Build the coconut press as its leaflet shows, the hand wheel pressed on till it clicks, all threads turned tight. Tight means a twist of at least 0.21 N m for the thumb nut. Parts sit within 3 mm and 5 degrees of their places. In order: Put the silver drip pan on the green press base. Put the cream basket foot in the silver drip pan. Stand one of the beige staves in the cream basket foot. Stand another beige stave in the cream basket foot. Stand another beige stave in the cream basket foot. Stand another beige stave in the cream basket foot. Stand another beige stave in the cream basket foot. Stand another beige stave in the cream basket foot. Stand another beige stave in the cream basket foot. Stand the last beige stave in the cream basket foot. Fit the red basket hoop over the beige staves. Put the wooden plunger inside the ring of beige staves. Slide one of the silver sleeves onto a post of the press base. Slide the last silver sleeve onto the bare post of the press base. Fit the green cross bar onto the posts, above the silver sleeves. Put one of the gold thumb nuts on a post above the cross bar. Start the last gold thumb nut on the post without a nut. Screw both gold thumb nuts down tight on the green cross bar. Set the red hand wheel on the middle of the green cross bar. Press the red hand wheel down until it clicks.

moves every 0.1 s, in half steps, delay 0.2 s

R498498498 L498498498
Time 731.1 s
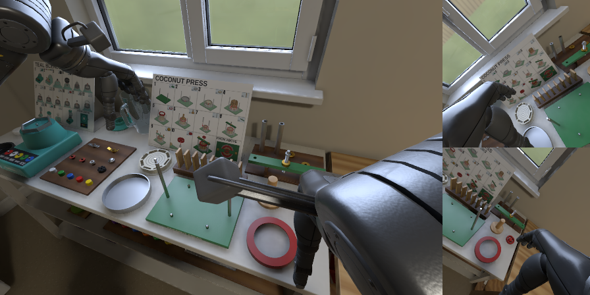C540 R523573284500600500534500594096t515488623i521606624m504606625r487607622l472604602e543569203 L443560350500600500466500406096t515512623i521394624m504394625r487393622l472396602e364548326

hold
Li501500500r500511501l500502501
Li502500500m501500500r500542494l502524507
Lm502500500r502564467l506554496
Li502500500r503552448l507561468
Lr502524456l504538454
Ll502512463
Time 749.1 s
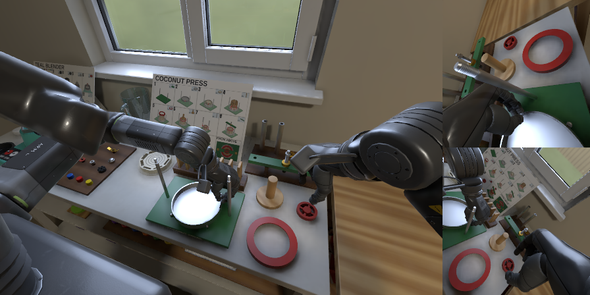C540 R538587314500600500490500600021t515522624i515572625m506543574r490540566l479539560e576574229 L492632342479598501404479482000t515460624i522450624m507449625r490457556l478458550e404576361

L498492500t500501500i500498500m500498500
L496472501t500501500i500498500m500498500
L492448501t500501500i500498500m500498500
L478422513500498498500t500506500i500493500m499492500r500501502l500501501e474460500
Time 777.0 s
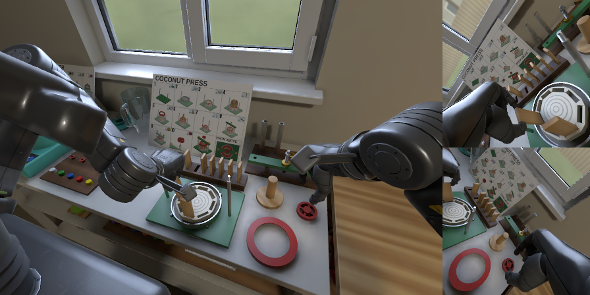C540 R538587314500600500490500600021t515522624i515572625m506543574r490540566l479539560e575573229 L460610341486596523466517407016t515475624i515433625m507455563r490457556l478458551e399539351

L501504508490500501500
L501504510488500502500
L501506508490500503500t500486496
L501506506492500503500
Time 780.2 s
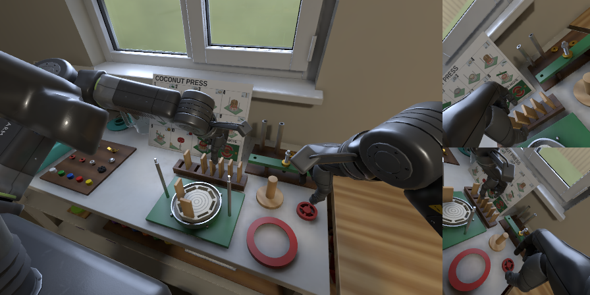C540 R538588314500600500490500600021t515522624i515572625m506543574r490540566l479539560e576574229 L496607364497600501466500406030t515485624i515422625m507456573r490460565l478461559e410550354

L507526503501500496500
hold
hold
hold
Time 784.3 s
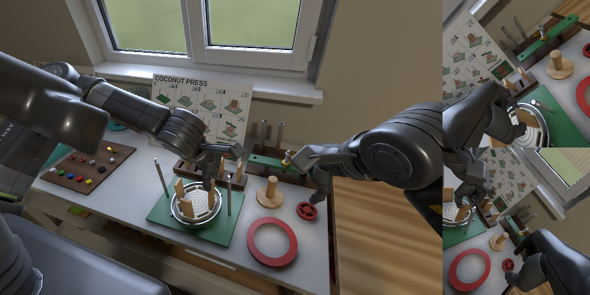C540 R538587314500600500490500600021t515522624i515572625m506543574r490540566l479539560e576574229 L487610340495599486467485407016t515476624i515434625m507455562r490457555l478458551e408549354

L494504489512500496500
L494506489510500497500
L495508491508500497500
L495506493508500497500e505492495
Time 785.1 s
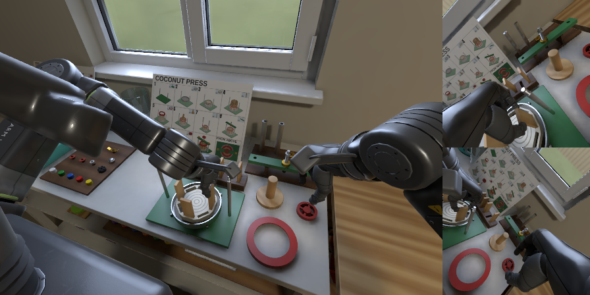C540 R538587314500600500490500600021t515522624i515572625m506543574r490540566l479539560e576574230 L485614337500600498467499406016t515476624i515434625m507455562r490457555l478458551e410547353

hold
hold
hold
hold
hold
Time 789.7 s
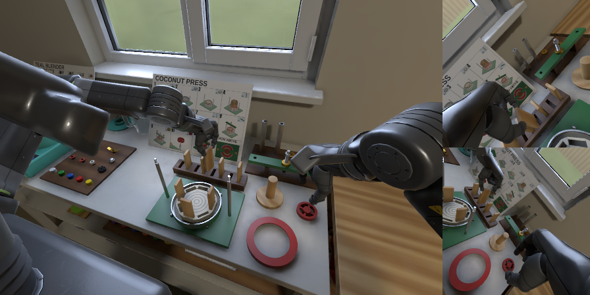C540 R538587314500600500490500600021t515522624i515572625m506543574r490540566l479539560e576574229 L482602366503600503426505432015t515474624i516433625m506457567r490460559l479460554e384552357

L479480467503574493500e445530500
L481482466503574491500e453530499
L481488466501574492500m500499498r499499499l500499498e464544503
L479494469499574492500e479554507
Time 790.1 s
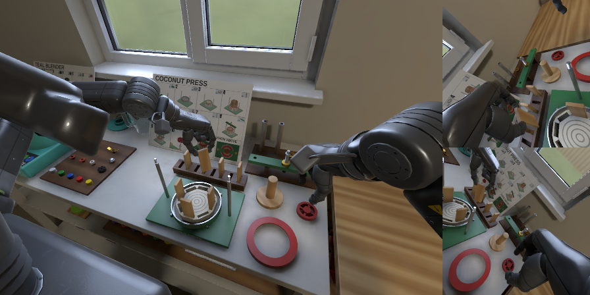C540 R538587314500600500490500600021t515522624i515572625m506543574r490540566l479539560e576574229 L478599359510599503403511480015t515474624i516433625m506457564r490459557l479459552e372558357

L479516469497570492500e489562510
L484532474497564492500m500499500r500498499
L489544481499544496500
L492544489500522498500
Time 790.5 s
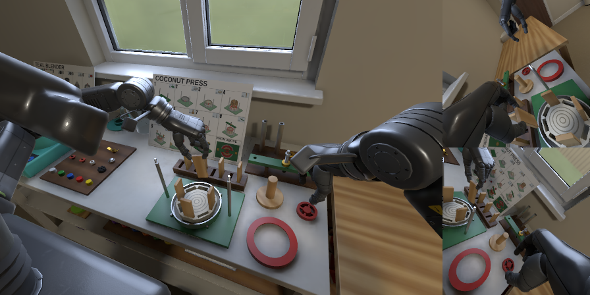C540 R538587314500600500490500600021t515522624i515572625m506543574r490540566l479539560e576574229 L475602354515599497404515523015t515474624i516433625m506456563r490458556l478459551e369570359

L495528495
L498510498
hold
hold
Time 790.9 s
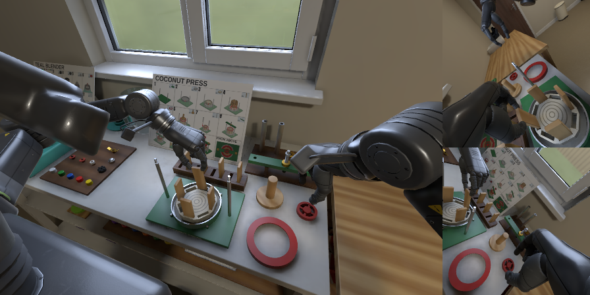C540 R538587314500600500490500600021t515522624i515572625m506543574r490540566l479539560e576574229 L475608352515599495407516532015t515474624i516433625m506455563r490457556l478458551e369575359

hold
L496494499502500498500
L494490501501502494500
L494490501501502494500
hold
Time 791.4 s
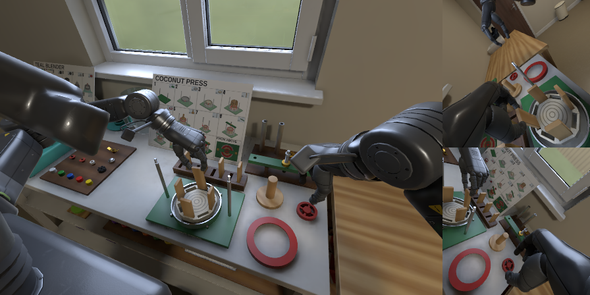C540 R538587314500600500490500600021t515522624i515572625m506543574r490540566l479539560e576574229 L474607353517598495407517532015t515474624i516433625m506455563r490457556l478459551e368576359

L498496498
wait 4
L498502498502498498500
L496506499
L496510499
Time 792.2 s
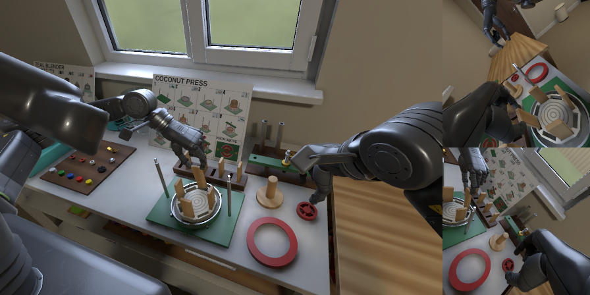C540 R538587314500600500490500600021t515522624i515572625m506543574r490540566l479539560e576574229 L474607353518598496407519533015t515474624i516433625m506455563r490457556l478458551e367576359

L496508501
L495504505
L497500505500500502500
L502502500501500506500
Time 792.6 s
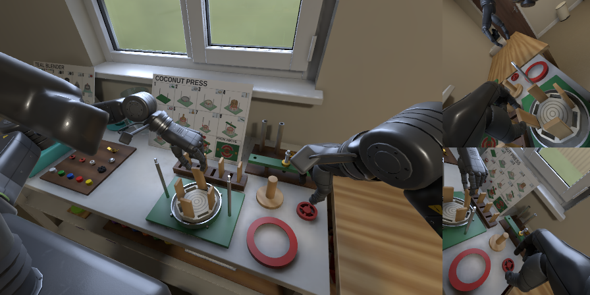C540 R538587314500600500490500600021t515522624i515572625m506543574r490540566l479539560e576574229 L474609353519598496407519532015t515474624i516433625m506455563r490457556l478458551e367577359

L508504497503500510500
L507504495504500512500
L505506495503500510500
L505506495503500508500e519486503
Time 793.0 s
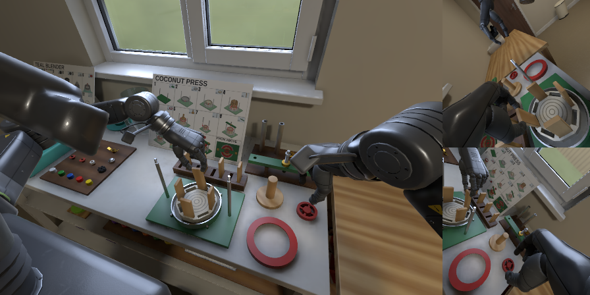C540 R538587314500600500490500600021t515522624i515572625m506543574r490540566l479539560e576574229 L475610353513599498406513532015t515474624i515433625m506455563r490457556l478458551e370575360

L506506497503500508500e519486503
L506506497503500508500e519488503
L505508495503500508500
L503506495503500506500
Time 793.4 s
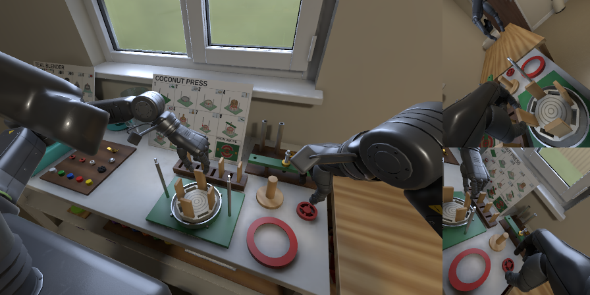C540 R538587314500600500490500600021t515522624i515572625m506543574r490540566l479539560e576574229 L476612353508600500406507532015t515474624i515433625m506455563r490457556l478459551e374573360

L501504496503500504500
hold
hold
L498498500t502486497
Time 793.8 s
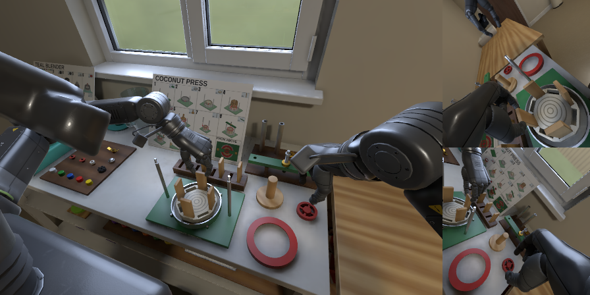C540 R538587314500600500490500600021t515522624i515572625m506543574r490540566l479539560e576574229 L477613352504600501405503532015t515474624i515433625m506455563r490457556l478459551e376572361

hold
hold
hold
hold
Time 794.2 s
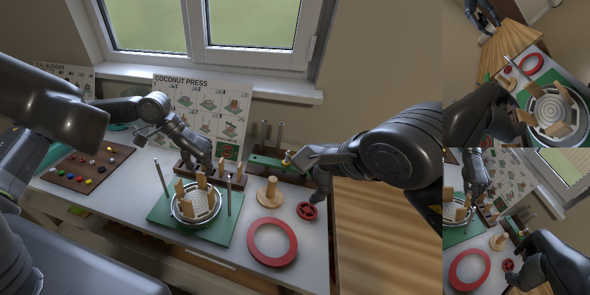C540 R538587314500600500490500600021t515522624i515572625m506543574r490540566l479539560e576574229 L477613352504600501405503532015t516474624i515433625m506455563r490457556l478458551e376572361

hold
L496498499500500498500t501493499i501507499
L496496499t500500499i500501500
L498496498t500501500i500499500
L498492498t500502500i500499500
L498474498t500502500i500498500
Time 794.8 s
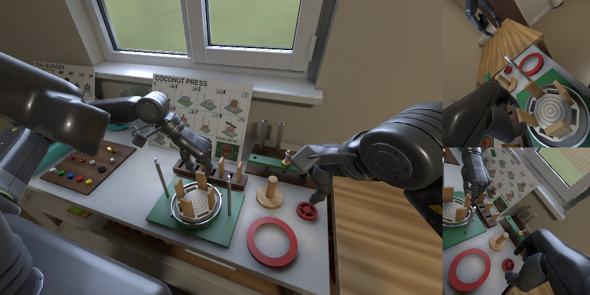C540 R538587314500600500490500600021t515522624i515572625m506543574r490540566l479539560e576574229 L477613352505600501405504532018t516476624i515431625m506455563r490457556l478459551e376572361

L495454505t500502500i500497500
L484442527t500505500i500495500m500501504r500501504l500501503
L468442555498500500500m500500506
L452464586496498501500i500497500m500500506r500502507l501502506
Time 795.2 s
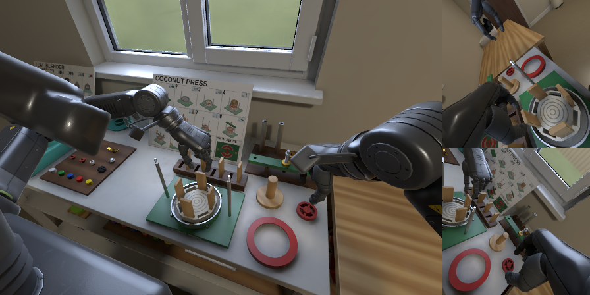C540 R538587314500600500490500600021t515522624i515572625m506543574r490540566l479539560e576574229 L476605354505600501405504532022t515479624i515428625m506455564r490457557l478459551e375569360

L444494601m500500506r500500504l500501504e475512496
L446530597498498500500m500501505r500499503l500500502e477524497
L455556578498498500500m500501504r500500502l500500502e484534498
L473564547e490536500
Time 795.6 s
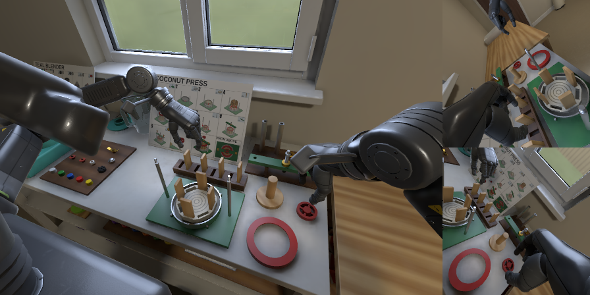C540 R538587314500600500490500600021t515522624i515572625m506543574r490540566l479539560e576574229 L466603374505600499405505531026t515482624i515425625m506456572r490458563l478460557e370571359

L487550518500500500500e496526501
L494530503r500501501l501500501e498516500
L498508498r500501501l501500501
hold
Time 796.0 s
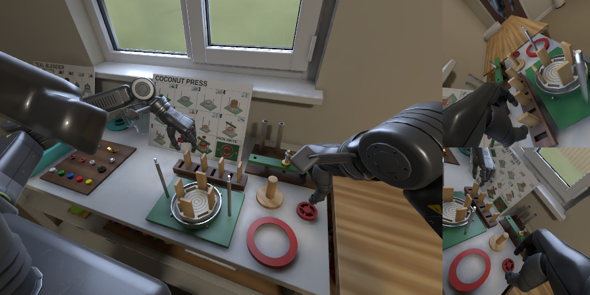C540 R538587314500600500490500600021t515522624i515572625m506543574r490540566l479539560e575574229 L462614380505600498405505531026t515482624i515425625m506456574r490459565l479461558e368577359

Lr500500501l500500501
Lt500497500i500502500r500500501
L498502500t500495500i500505500
L500506500
L500508498t500496500i500505500
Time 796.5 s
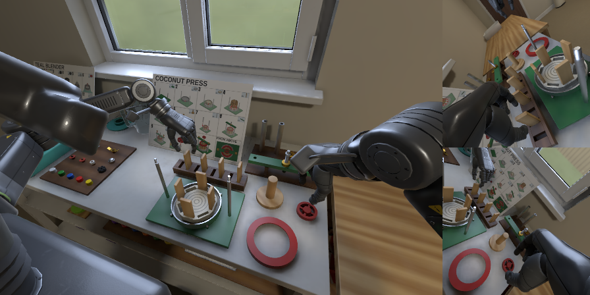C540 R538587314500600500490500600021t515522624i515572625m506543574r490540566l479539560e575574229 L462614380505600498405505531024t515481624i515426625m506456574r490460566l479461559e368577359

L498506498t500496500i500505500
L498506498i500505500
L498508498t499496500i499505500
L498508500t500496500i500505500
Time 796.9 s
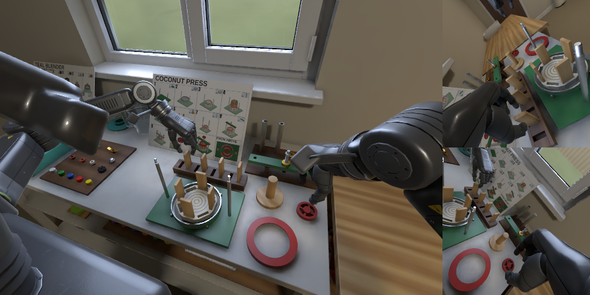C540 R538587314500600500490500600021t515522624i515572625m506543574r490540566l479539560e575574229 L462616380505600498405505531016t516475624i516432625m506457574r490460566l479461560e368578359

L498506500t499496500i500505500
L500504498502500500500t500496500i501506500
L500500498t500496500i501505500
Lt500496500i500506500
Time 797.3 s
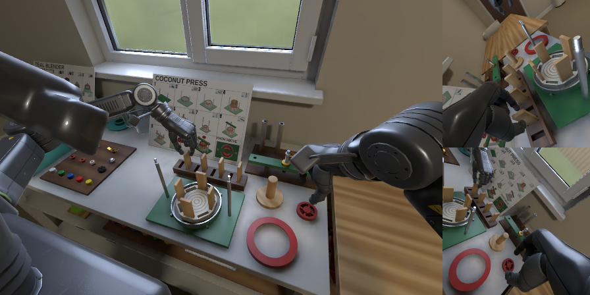C540 R538587314500600500490500600021t515522624i515572625m506543574r490540566l479539560e575574229 L462618380505600498405505531009t515471624i515438626m506456574r490460566l479461560e368579359

Lt500495500i500505500
Lt500495500i501506500
L498498498t500495500i501506500
Lt500497499i501505498
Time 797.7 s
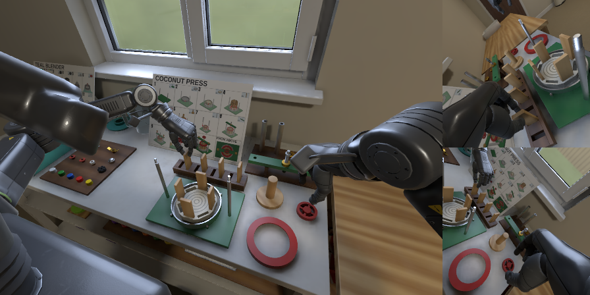C540 R538587314500600500490500600021t515522624i515572625m506543574r490540566l479539560e575574229 L463618380505600499405505531001t515466625i516444626m506456574r490460566l479461560e368579359

Lt500495498i501507497m500500497r500500497l500500498
Lt501494497i501505497
Li500502498m500500497r500500497l501500497
Lm500500497r500500497
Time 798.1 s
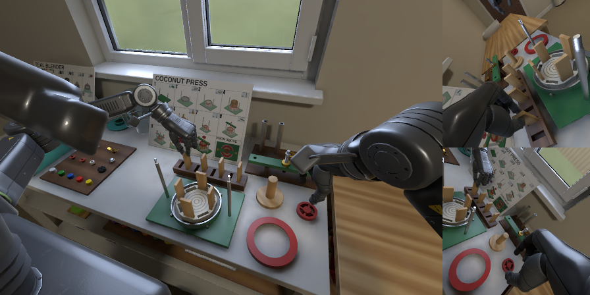C540 R538587314500600500490500600021t515522624i515572625m506543574r490540566l479539560e575574229 L463618380505600499405505531000t515468625i517448626m506456572r490460565l478461559e368579359

L498494498i501504498m500500497r500500497l501499498
L498474498t501495499i501506498m500500497l500500498
L498446498
L498410498m500500498r500499498l500499498e510456500
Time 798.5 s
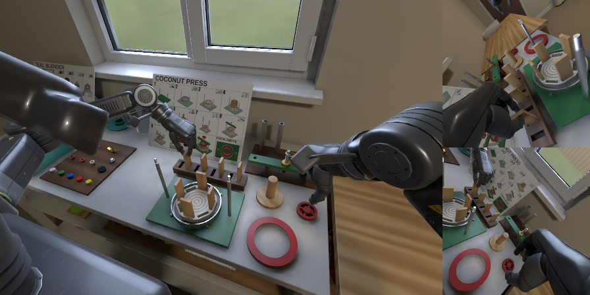C540 R538587314500600500490500600021t515522624i515572625m506543574r490540566l479539560e575574229 L462618380504600499405505531000t515465624i516445625m506456569r490460561l479460556e368579359

L498382498e518440501
L498366498e522434499
L499364496e528436496
L499362494500498500500e531434493
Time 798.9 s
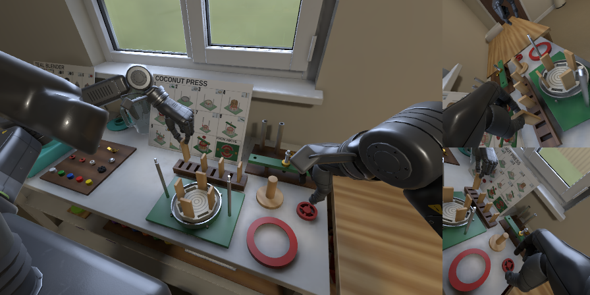C540 R538587314500600500490500600021t515522624i515572625m506543574r490540566l479539560e576574229 L462598380505600499405505531000t515466624i516445625m506456566r490459559l479459554e371568359

L499366490500496500500e531434489
L496388488500494502500
L497412482500492500500
L499452468500484500500
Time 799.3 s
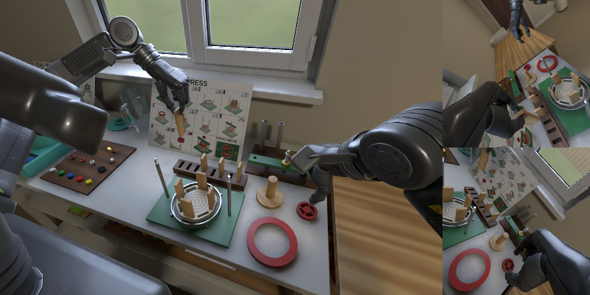C540 R538587314500600500490500600021t515522624i515572625m506543574r490540566l479539560e576574229 L462567379504600499404504528000t515466624i516445625m506456566r490459559l479459553e377554357

L497480450500474500500
L495496426500462500500e446480480
L496498406500452500500e441472472
L499498397500450498500e451462467
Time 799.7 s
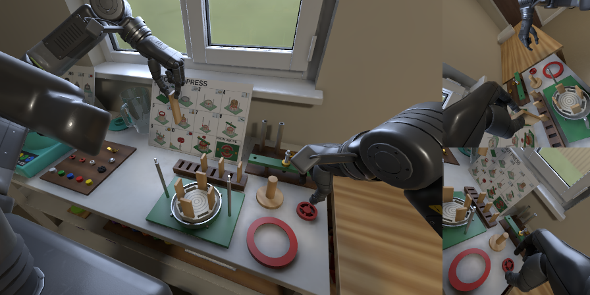C540 R538587314500600500490500600021t515522624i515572625m506543574r490540566l479539560e576574229 L462561369504600500401504510000t515466624i516445625m506456566r490459559l479459553e371549354

L499498399500448498500e464454465
L499500401498448500500e480446463
L498500407498452500500
L499506427498462500500
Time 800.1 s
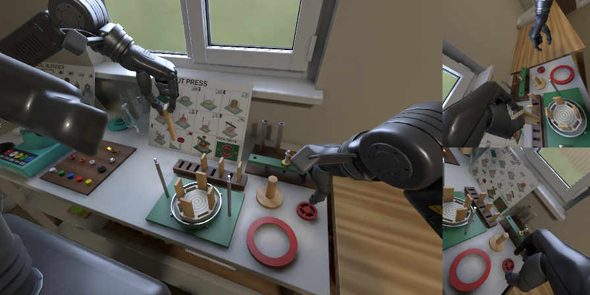C540 R538587314500600500490500600021t515522624i515572625m506543574r490540566l479539560e576574229 L462561348504600502404505473000t515466624i516445625m506456566r490459559l479459553e363540346

L498518450500474498500
L498554470500484498500
L497590482498492500500e495514509
L497616490498496500500e501528518
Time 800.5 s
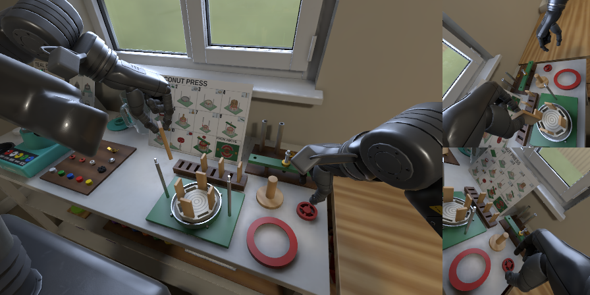C540 R538587314500600500490500600021t515522624i515572625m506543574r490540566l479539560e576574229 L463565336504600503411505455000t515466624i516445625m506456566r490459559l479459553e363534343

L497628494e506534523
L497630496
L498624498
L498598498
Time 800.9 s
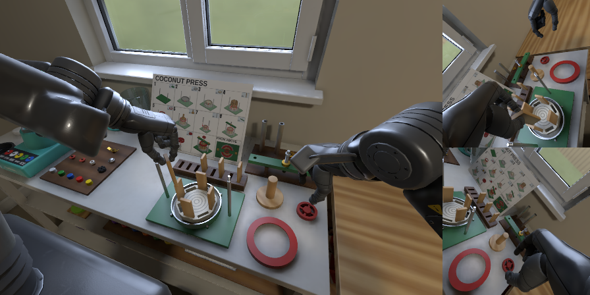C540 R538587314500600500490500600021t515522624i515572625m506543574r490540566l479539560e576574229 L463590335504600502412504452000t515466624i516445625m506456566r490459559l479459553e364541348

L498566498
L498532498e507510507
Le504502501
hold
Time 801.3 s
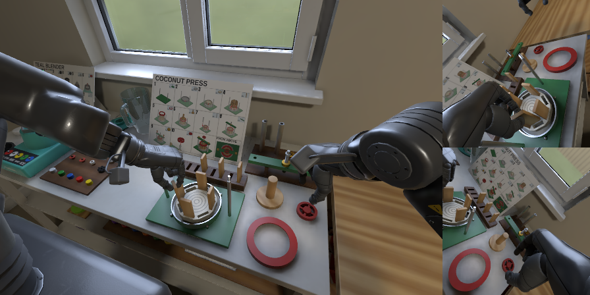C540 R538587314500600500490500600021t515522624i515572625m506543574r490540566l479539560e576574229 L463609335504600502412504452000t515466624i516445625m506456566r490459559l479459553e366548352

hold
hold
hold
L498498500
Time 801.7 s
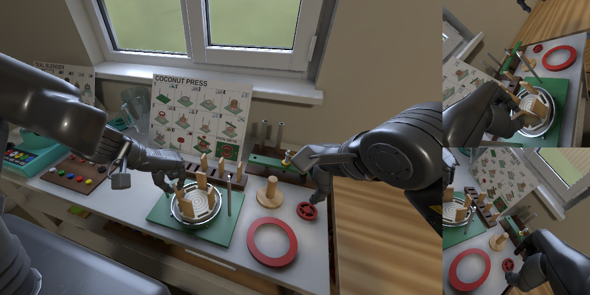C540 R538587314500600500490500600021t515522624i515572625m506543574r490540566l479539560e575574229 L463609335504600502412504452000t515466624i516445625m506456566r490459559l479459553e367548352

hold
L498498500
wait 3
L498498498501498504500
L498502498499496508500
L500504500500498510500
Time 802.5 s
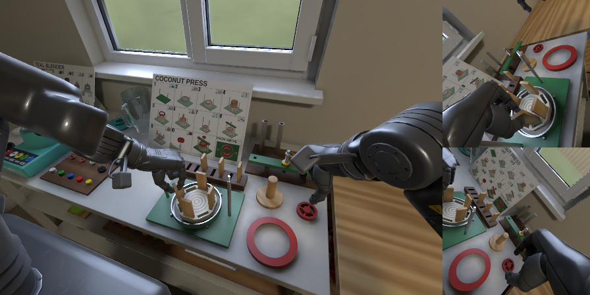C540 R538587314500600500490500600021t515522624i515572625m506543574r490540566l479539560e576574229 L463609335503600502412504452000t515466624i516445625m506456566r490459559l479459553e367548352

L500508500
L496506499
L493504497
L493502497
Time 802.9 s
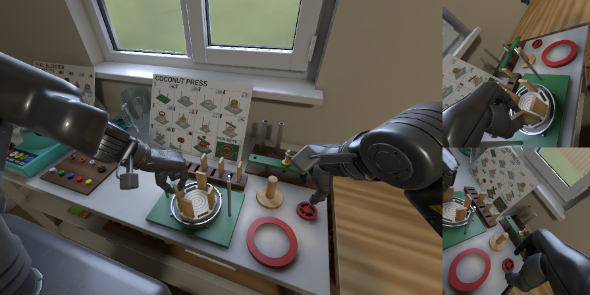C540 R538587314500600500490500600021t515522624i515572625m506543574r490540566l479539560e576574229 L463611335498600502413499451000t515466624i516445625m506456566r490459559l479459553e370547353

L495504497
L498506498
L498508500
L498510500
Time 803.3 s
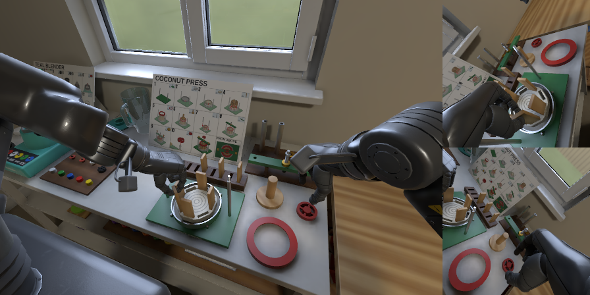C540 R538587314500600500490500600021t515522624i515572625m506543574r490540566l479539560e576574229 L462612335498600502413500451000t515466624i516445625m506456566r490459559l479459553e370548353

L498510498
L500510498
L500506498
hold
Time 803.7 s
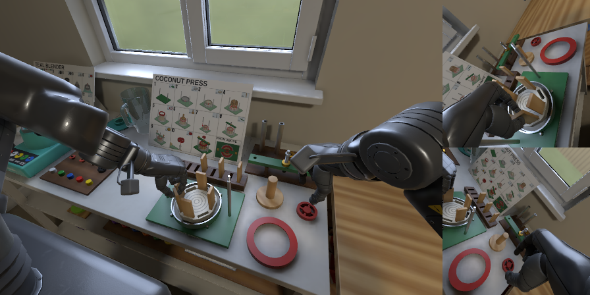C540 R538587314500600500490500600021t515522624i515572625m506543574r490540566l479539560e576574229 L462615335498600502413499451000t515466624i516445625m506456566r490459559l479459553e370549354

hold
Lt501496499i501503499
L498496500t500499500i500501500
Lt500501500i500499500
L498492500t500502500i500499500
L498476498t500502500i500498500e493480491
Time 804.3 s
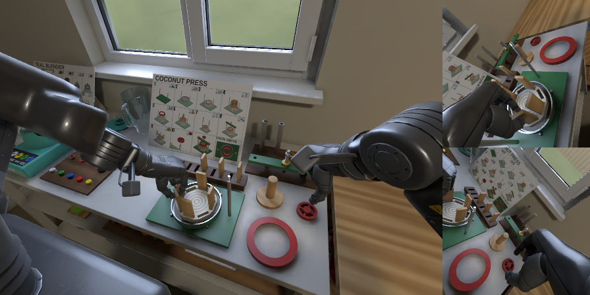C540 R538587314500600500490500600021t515522624i515572625m506543574r490540566l479539560e576574229 L462615335498600502413499451001t515467624i516444626m506456566r490459559l479459553e370549354

L500456502500502500500t500503500i499497500
L510442515500510498500t500507500i499491500m500500502r500500502l500501501
L525440531500522498500i499490500m500501503r500500503l500500502
L542464548500534498500t500503500m500502504r500500504l500500503
